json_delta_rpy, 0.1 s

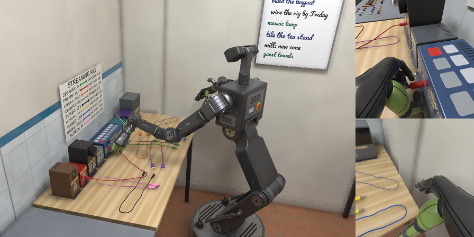R 468 -217 979, 13 46 -88, 95 -31 -2, 96, tips 15 -12 123, 21 106 124, 4 106 125, -13 107 122, -28 104 102. L 572 535 835, 45 30 -84, 57 -82 1, 13, tips 17 -27 107, 17 -67 108, 6 -43 73, -10 -40 64, -22 -40 57. Base. Camera -798 1548 1826, 58 -70 -42, -75 -66 4

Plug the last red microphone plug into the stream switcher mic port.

{"left": {"position": {"x": -0.7, "y": -0.8, "z": 7.0}, "grip": 0.13, "ring": {"ring_x": 0.0, "ring_y": 0.1, "ring_z": 1.1}}}
